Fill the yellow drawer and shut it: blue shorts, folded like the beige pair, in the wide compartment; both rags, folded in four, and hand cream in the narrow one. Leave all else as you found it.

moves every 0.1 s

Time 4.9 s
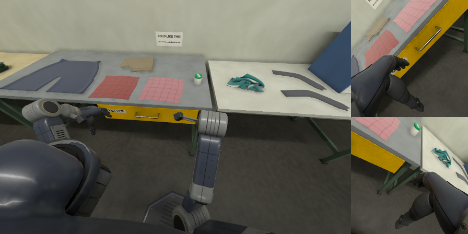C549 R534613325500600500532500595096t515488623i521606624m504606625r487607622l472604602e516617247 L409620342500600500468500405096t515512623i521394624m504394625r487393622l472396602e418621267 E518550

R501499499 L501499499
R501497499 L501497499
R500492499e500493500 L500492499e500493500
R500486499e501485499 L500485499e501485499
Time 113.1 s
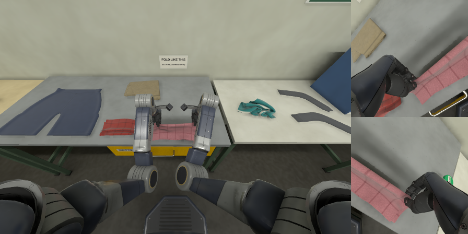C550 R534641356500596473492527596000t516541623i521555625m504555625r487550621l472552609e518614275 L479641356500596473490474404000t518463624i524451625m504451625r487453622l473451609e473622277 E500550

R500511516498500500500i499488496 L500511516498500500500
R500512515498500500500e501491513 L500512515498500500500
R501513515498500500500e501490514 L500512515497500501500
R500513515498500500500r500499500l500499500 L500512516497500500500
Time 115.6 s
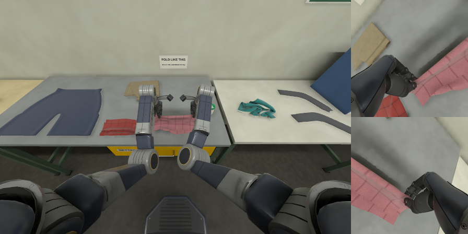C550 R534640371500597476492524597000t516541623i521555626m504555625r487549621l472551609e520605287 L479640372500597475491475404000t518463624i524451625m504451625r487453622l473451609e475613288 E500550

R501476482508500500500 L500476481508500500500
R500476479508500500500 L500476479508500500500
R500476476508500500500i499488495 L500476476508500500500
R500478474508500500500 L500478474508500500500
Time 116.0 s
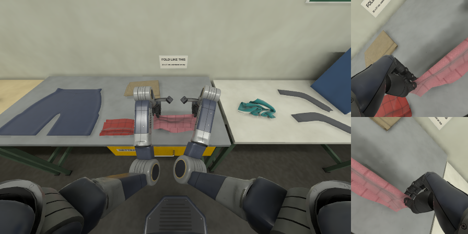C550 R534630363500599488492512599000t516541623i521555626m504555625r487549621l472551609e516610278 L478630363500599488491488401000t518463624i524451625m504451625r487453622l473451609e475619280 E500550

R500481472507500500500 L500481473508500500500
R500486471507500500500 L500486472507500500500
R500491471507500500500e502515473 L500491471507500500500
R500496470507500500500e505516470 L500495470507500500500
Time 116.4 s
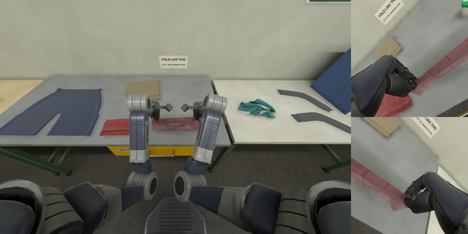C550 R534624352500600500492500600000t516541623i521555626m504555625r487549621l472551609e517617267 L478624352500600500491500400000t518463624i524451625m504451625r487453622l473451609e473625270 E500550

R500499470506500500500 L500498469506500500500
R501500469505500500500t501516494 L500500468505500500500
R501500467505500500500 L500500468505500500500
R500500467506500500500 L500500468506500500500
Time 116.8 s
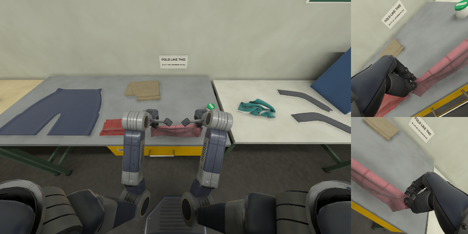C550 R534623339501600509492491599000t516542623i522556626m504556625r487549621l472551609e524625252 L478623339500600509491509401000t518463624i524451625m504451625r487453622l473451609e466631257 E500550

R500501467506500500500 L500500467506500500500
R500501468504500500500m500495498 L500500468505500500500
R501502470503500500500 L500502469503501500500
R501506472502500500500 L500507471
